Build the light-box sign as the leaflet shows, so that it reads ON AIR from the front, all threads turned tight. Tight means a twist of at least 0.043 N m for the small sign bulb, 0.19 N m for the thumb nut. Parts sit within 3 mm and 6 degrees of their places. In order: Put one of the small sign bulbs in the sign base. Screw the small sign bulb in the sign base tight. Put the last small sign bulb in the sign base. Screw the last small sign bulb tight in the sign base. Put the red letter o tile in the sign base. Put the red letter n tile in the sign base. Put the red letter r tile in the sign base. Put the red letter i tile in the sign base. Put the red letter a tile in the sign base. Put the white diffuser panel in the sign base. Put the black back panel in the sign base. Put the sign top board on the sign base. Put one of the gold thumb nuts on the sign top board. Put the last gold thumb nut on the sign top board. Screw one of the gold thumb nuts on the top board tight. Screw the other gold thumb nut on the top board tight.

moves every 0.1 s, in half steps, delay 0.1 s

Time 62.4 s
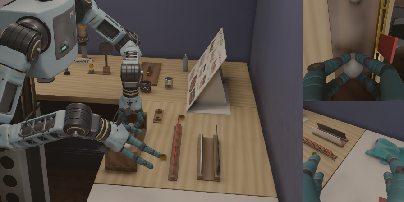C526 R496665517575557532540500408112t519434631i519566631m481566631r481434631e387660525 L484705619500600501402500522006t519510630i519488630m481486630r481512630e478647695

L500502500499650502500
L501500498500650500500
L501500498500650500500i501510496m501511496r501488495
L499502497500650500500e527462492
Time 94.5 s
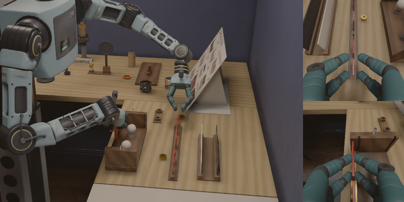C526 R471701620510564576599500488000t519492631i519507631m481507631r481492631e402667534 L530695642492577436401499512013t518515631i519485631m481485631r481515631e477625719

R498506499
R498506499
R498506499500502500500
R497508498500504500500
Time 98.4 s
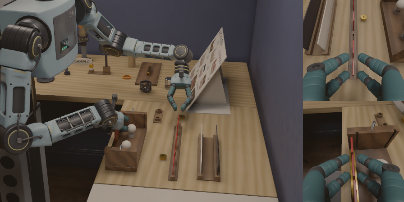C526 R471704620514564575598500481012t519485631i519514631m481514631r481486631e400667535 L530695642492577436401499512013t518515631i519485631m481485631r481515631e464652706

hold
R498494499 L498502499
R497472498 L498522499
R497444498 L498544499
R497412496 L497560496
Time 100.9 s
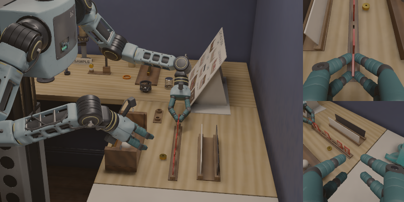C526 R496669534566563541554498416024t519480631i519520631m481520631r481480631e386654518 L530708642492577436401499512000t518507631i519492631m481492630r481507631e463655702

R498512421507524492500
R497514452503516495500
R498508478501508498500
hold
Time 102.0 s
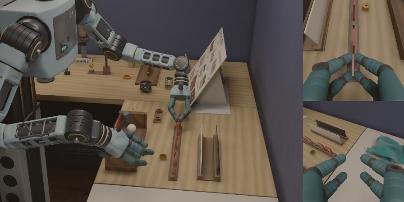C526 R496670518575557532540500408024t519480631i519520631m481520631r481480631e383655521 L530708642492577436401499512000t518507631i519492631m481492630r481507631e463655702

R499498502
hold
hold
L499470502
L499438502
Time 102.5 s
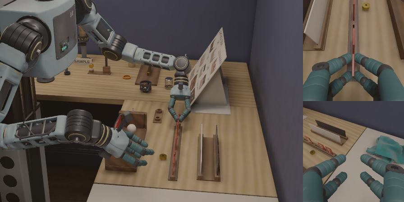C526 R496670518575557532540500408024t519480631i519520631m481520631r481480631e383655521 L530708642492577436401499512000t518507631i519492631m481492630r481507630e463655702

L498402499
L495382493
L491384467
R497500501 L486402435
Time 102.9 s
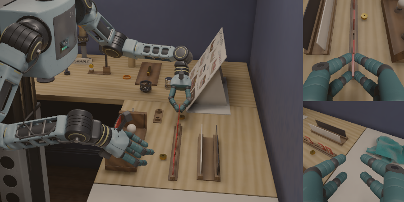C526 R496670518575557532540500408024t519480631i519520631m481520631r481480631e383655521 L530694642492577437401500512000t518507631i519492631m481492630r481507630e464653706

L482438401
L476468379
L463490369
L450496371
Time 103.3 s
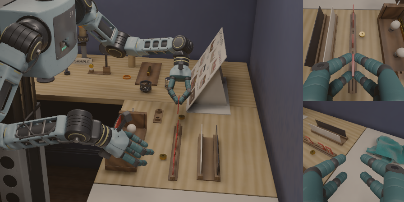C526 R496670518575558532540500408024t519480631i519520631m481520631r481480631e383655521 L528682627492577437401499512000t518507631i519492631m481492630r481507630e468652701

L430498383
L412498396
L394498411
L384498424498502499500
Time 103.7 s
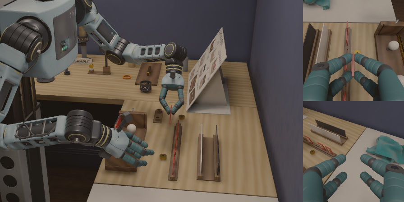C526 R496670518575557532540500408024t519480631i519520631m481520631r481480631e383655521 L518681606492577437401499512000t518507631i519492631m481492630r481507630e468656692

L377498438
L372498447
L368498454
L367498455
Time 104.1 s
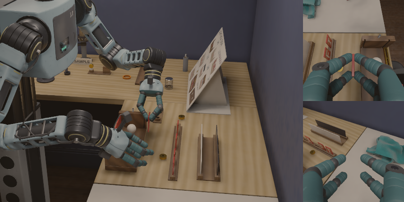C526 R496670518575557532540500408024t519480631i519520631m481520631r481480631e383655521 L498681593492577437401500512000t518507631i519492631m481492630r481507630e462661689

L366500457
L371506460
L399540468
L429574479
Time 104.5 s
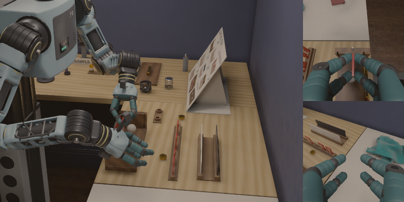C526 R496670518575557532540500408024t519480631i519520631m481520631r481480631e383655521 L475682585492577437401500512000t518507631i519492631m481492630r481507630e453666687

L464592491
L484588500
L495562504
L498534503
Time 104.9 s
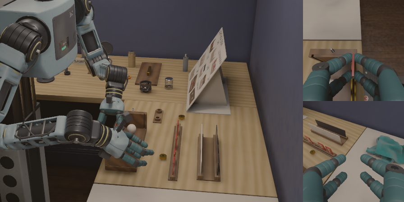C526 R496670518575557532540500408024t519480631i519520631m481520631r481480631e383655521 L466695581492577437401500513000t518507631i519492631m481492630r481507630e446668687

L499514502
L499506502
hold
L498500503
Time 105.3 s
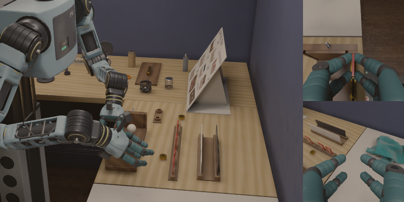C526 R496670518575557532540500408024t519480631i519520631m481520631r481480631e383655521 L466700582492577437401500513000t518507631i519492631m481492630r481507630e445668688

hold
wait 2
L499500502498500499500
hold
L498500503
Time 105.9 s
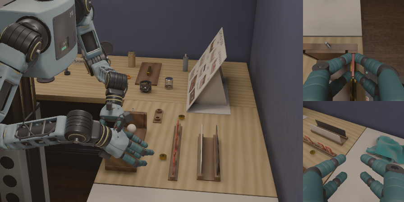C526 R496670518575557532540500408024t519480631i519520631m481520631r481480631e383655521 L466700582492577436401500513000t518507631i519492631m481492630r481507630e445668688

L498502503498500499500
L498506503
L498508503
L498508503
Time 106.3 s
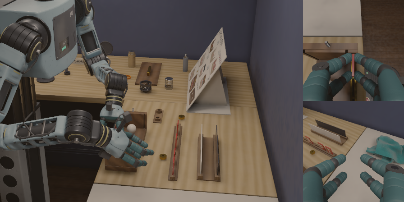C526 R496670518575557532540500408024t519480631i519520631m481520631r481480631e383655521 L466701582492576436401500513000t518507631i519492631m481492630r481507630e445668689

L496508503500498500500
L497508501500494500500
L497508501500492500500
L499508502500490500500
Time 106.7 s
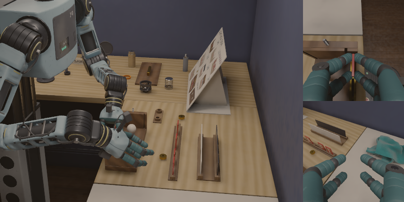C526 R496670518575557532540500408024t519480631i519520631m481520631r481480631e383655521 L466702582493576436401500511000t518507631i519492631m481492630r481507630e444668689

L498506503
L498504503498494499500
hold
hold
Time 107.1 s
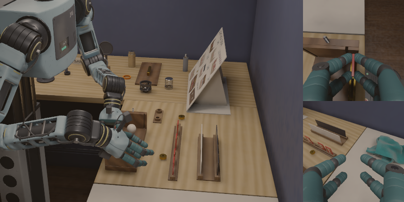C526 R496670518575557532540500408024t519480631i519520631m481520631r481480631e383655521 L466704582496576435400500507000t518507631i519492631m481492630r481507630e442668689

L499500502500500500500
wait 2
Lt500494498i500511495m500509496r500492497
Lt500498499i500504499m500503499r500497499
Lt500501500i500499500m500499500r500501500
Lt500503500i500497500m500497500r500503500
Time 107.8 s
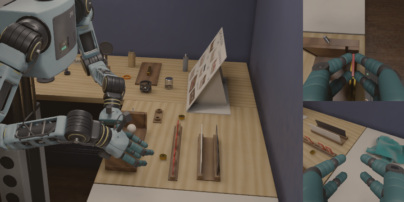C526 R496670518575557532540500408024t519480631i519520631m481520631r481480631e383655521 L466704582496576435400500506000t518508631i519492631m481491631r481508631e442668689

Lt500505500i500495500m500495500r500505500
Lt500506500i500494500m500494500r500506500
Lt500504500i500496500m500497500r500504500
hold
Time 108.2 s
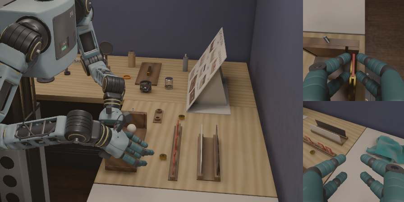C526 R496670518575557532540500408024t519480631i519520631m481520631r481480631e383655521 L466704582496576435400500506011t518514631i519487631m481486631r481513631e442668689

hold
hold
hold
hold
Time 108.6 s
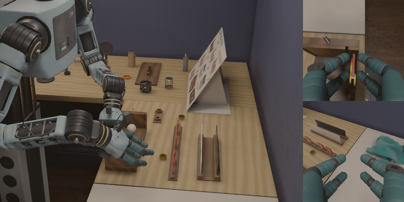C526 R496670518575557532540500408024t519480631i519520631m481520631r481480631e383655521 L466704582496576435400500506013t518514631i519485631m481486631r481514631e442668689

hold
hold
hold
hold
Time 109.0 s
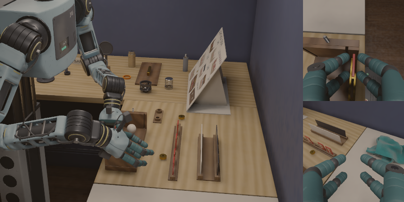C526 R496670518575557532540500408024t519480631i519520631m481520631r481480631e383655521 L466704582496576435400500506013t518514631i519485631m481486631r481514631e442668689

hold
hold
L498472503
L499444502t500501500m500499500r500501500
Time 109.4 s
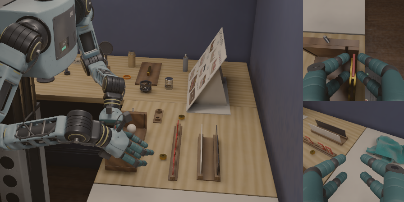C526 R496670518575557532540500408024t519480631i519520631m481520631r481480631e383655521 L466704582496576435400500506013t518514631i519485631m481486631r481514631e442668689

L513412498
L531400490497500501500
L565416479495502502500
L593446469492504502500
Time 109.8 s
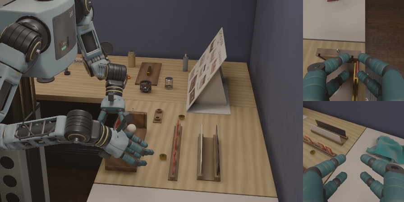C526 R496670518575557532540500408024t519480631i519520631m481520631r481480631e383655521 L469689581496576435400500506014t518515631i519485631m481485631r481515631e445668687

L615474463490504501500
L623488461488504500500
L625496460488502500500
L627498461488502500500
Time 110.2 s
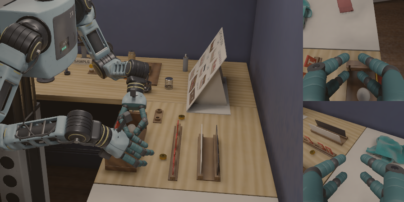C526 R496670518575557532540500408024t519480631i519520631m481520631r481480631e383655521 L489685574493572431400499509014t518515631i519485631m481485631r481515631e456666679

L627500461487502499500
L624504462487502499500
L614522465488502500500
L596542471491500500500
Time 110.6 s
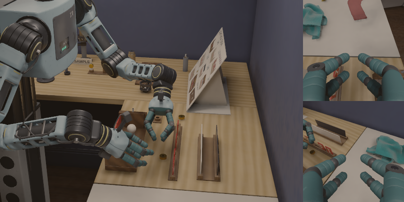C526 R496670518575557532540500408024t519480631i519520631m481520631r481480631e383655521 L511685567491567426401499511014t518515631i519485631m481485631r481515631e467660669

L562560484
L530564496
L508548502
hold
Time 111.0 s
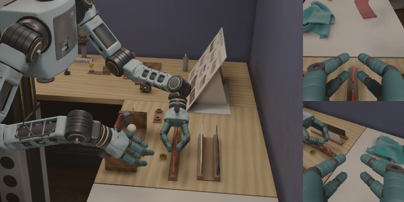C526 R496670518575557532540500408024t519480631i519520631m481520631r481480631e383655521 L521694564490564424401499512014t518515631i519485631m481485631r481515631e472655660

hold
hold
hold
hold
L498522503
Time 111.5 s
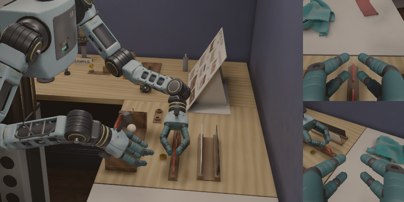C526 R496670518575557532540500408024t519480631i519520631m481520631r481480631e383655521 L521696564491564424401500511014t518515631i519485631m481485631r481515631e471656660

L498544503
L497562501
L497562501t500495500i500506500m500504500r500496500
L497546501
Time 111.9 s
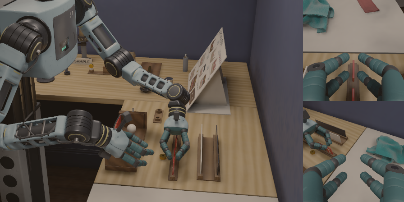C526 R496670518575557532540500408024t519480631i519520631m481520631r481480631e383655521 L521702564491564424401500511014t518515631i519485631m481485631r481515631e471656658

L498526503t500495500i500506500m500504500r500496500
Lt500494500i500506500m500504500r500496500
Lt500495500i500505500m500504500r500496500
Lt500500499i500501499m500504500r500496500
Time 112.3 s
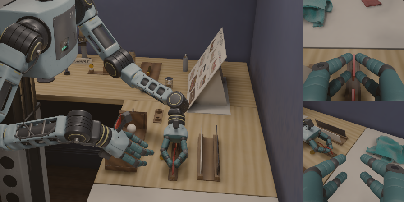C526 R496670518575557532540500408024t519480631i519520631m481520631r481480631e383655521 L521709564491564424401500511002t518510631i519491632m481489631r481511631e470655656

Lt500501499i500501499m500504500r500495500
Lt500496499i500506498m500502499r500498499
Lt500491498i500511496m500506497r500493497
L499484502t500489496i500515493m500511494r500489494
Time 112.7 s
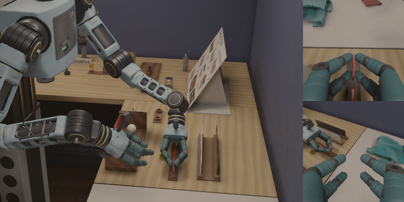C526 R496670518575557532540500408024t519480631i519520631m481520631r481480631e383655521 L521709564491564424401500511002t518509631i519492632m481491631r481508632e470655656

L499456502i500516493m500512494r500488494
L499422502
L498390503t500491496
L481382510e510502540
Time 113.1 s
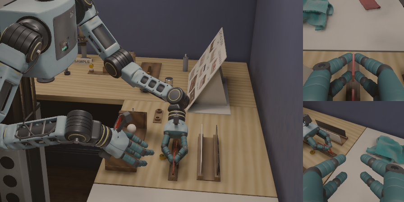C526 R496670518575557532540500408024t519480631i519520631m481520631r481480631e383655521 L521703564491565424401500511000t518507631i519492632m481492630r481507631e471656658

L453390519498502499500
L418420532
L391454547
L378482558
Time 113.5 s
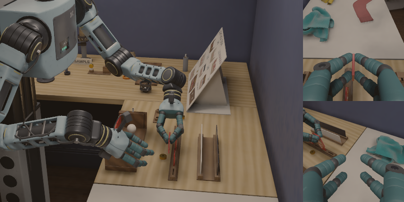C526 R496670518575557533540500408024t519480631i519520631m481520631r481480631e383655521 L515684566492565424401501511000t518507631i519493632m481492630r481507631e470658666

L373496564
L372500568
L376500570
L377500573
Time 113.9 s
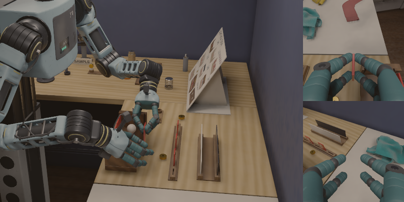C526 R496670518575557533540500408024t519480631i519520631m481520631r481480631e383655521 L494682576492564424401501511000t518507631i519493632m481492630r481507631e458665681

L377502573
L390524565
L418562548
L449590529
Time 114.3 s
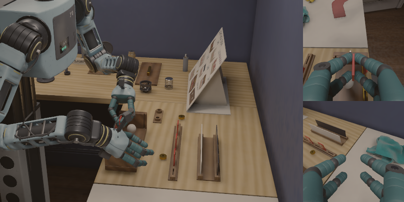C526 R496670518575557533540500408024t519480631i519520631m481520631r481480631e383655521 L474683588492564424401501511000t518507631i519493632m481492630r481507631e444666696

L475594516
L489576508
L495548504500502500500
L499524502
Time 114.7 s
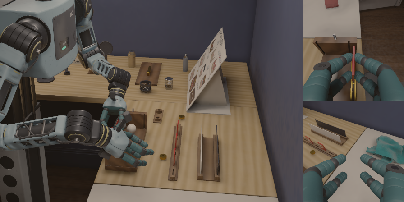C526 R496670518575557532540500408024t519480631i519520631m481520631r481480631e383655521 L467697591491564424401500512000t518507631i519493632m481492630r481507631e437665701

L499510502
hold
hold
hold
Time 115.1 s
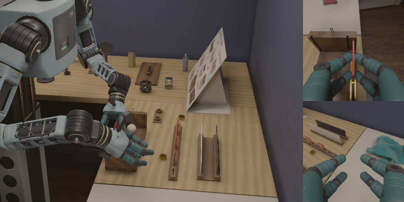C526 R496670518575557532540500408024t519480631i519520631m481520631r481480631e383655521 L467701591491564424401500513000t518507631i519493632m481492630r481507631e437665701

hold
L500500504497498501500
L500500504495498502500
L498504503
L499504502
L499506502
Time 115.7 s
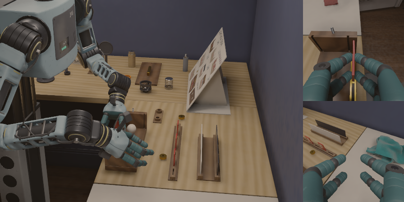C526 R496670518575557532540500408024t519480631i519520631m481520631r481480631e383655521 L467701592491562422401500512000t518507631i519493632m481492630r481507631e436664702

L499508502
L497508501500498500500
L496508503500494500500
L496508503500490500500
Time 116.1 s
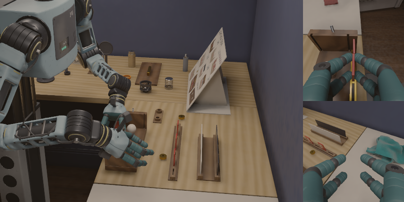C526 R496670518575557532540500408024t519480631i519520631m481520631r481480631e383655521 L467702592491562422401500511000t518507631i519493632m481492630r481507631e436665702

L498508503
L499506502500494500500
L499504502500496500500
L497502501
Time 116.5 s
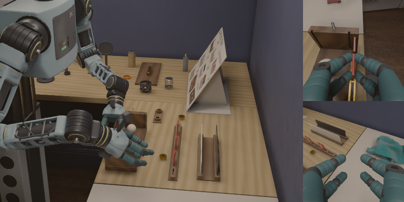C526 R496670518575557532540500408024t519480631i519520631m481520631r481480631e383655521 L467704592494562422400500507000t518507631i519493632m481492630r481507631e434665702

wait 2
Lt500493497i500512494m500509496r500492496
Lt500498499i500504498m500503499r500497499
Lt500501500i500499500m500499500r500501500
Lt500503500i500497500m500497500r500503500
